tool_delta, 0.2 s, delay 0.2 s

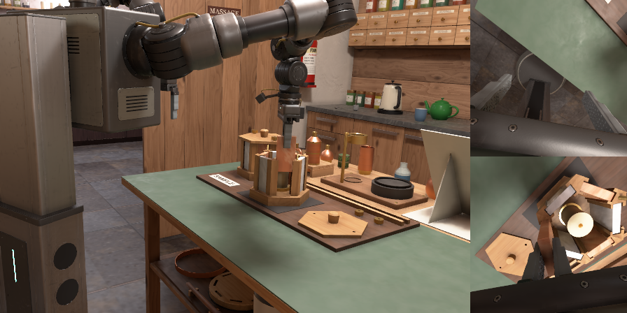R 162 245 1233, 0 100 0, -5 0 100, 14. L -232 176 1302, 0 100 0, 85 0 -52, 110. Base. Camera 1252, 1 23 97, 100 -3 0

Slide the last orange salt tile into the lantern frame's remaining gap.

R500500564500500500486 B500500500
